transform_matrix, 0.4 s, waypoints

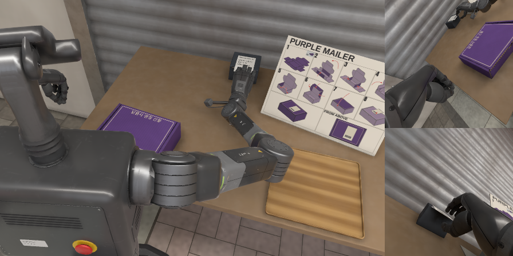R 701 -414 857, 85 -18 -50, 49 -11 87, 28, tips 15 26 124, 21 69 126, 4 69 125, -13 69 122, -28 71 109. L 427 193 947, 0 0 -100, -76 65 0, 0, tips 14 -42 124, 21 -51 126, 4 -49 125, -13 -51 122, -28 -53 109. Base. Camera -315 -280 1651, 68 4 -74, 6 -100 1
right matrix: 0.211 0.489 0.846 0.701 0.978 -0.109 -0.180 -0.414 0.004 0.865 -0.501 0.857; gripper: 0.028; thumb: 0.015 0.026 0.124; index: 0.021 0.069 0.126; middle: 0.004 0.069 0.125; ring: -0.013 0.069 0.122; little: -0.028 0.071 0.109
left matrix: -0.646 -0.763 0.004 0.427 -0.763 0.646 -0.001 0.193 -0.002 -0.004 -1.000 0.947; gripper: 0.000; thumb: 0.014 -0.042 0.124; index: 0.021 -0.051 0.126; middle: 0.004 -0.049 0.125; ring: -0.013 -0.051 0.122; little: -0.028 -0.053 0.109
base: 0.000 0.000 0.000

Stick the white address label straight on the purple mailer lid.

right matrix: 0.210 0.495 0.843 0.726 0.978 -0.113 -0.177 -0.419 0.007 0.862 -0.508 0.857; gripper: 0.020; thumb: 0.015 0.029 0.124; index: 0.021 0.065 0.126; middle: 0.004 0.067 0.125; ring: -0.013 0.066 0.122; little: -0.028 0.068 0.109
left matrix: -0.646 -0.763 0.003 0.427 -0.763 0.646 -0.002 0.193 -0.001 -0.004 -1.000 0.947; gripper: 0.001; thumb: 0.015 -0.044 0.122; index: 0.020 -0.048 0.125; middle: 0.005 -0.049 0.125; ring: -0.013 -0.052 0.122; little: -0.028 -0.054 0.109
